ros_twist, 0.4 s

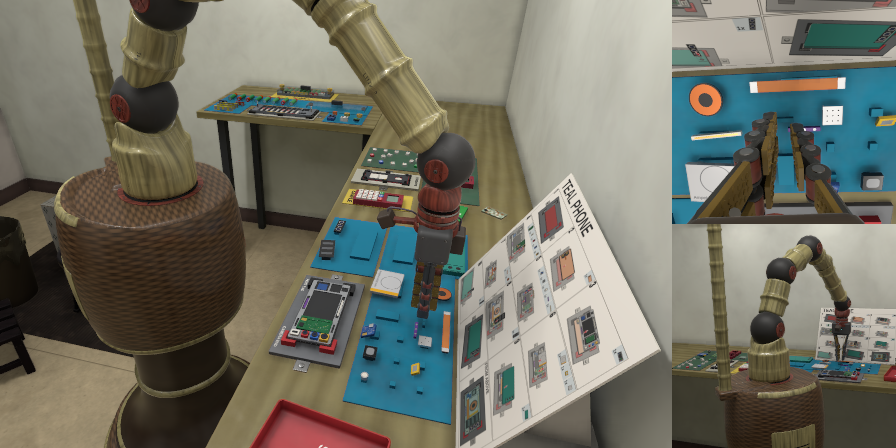R 375 -526 47, 2 3 -100, -68 -74 -4, 13. Camera -65 -991 577, 42 75 -51, 88 -48 2

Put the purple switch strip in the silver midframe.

twist: {linear: {x: -0.015, y: -0.007, z: -0.007}, angular: {x: -0.02, y: 0.00, z: 1.14}}
gripper: {position: 0.013}
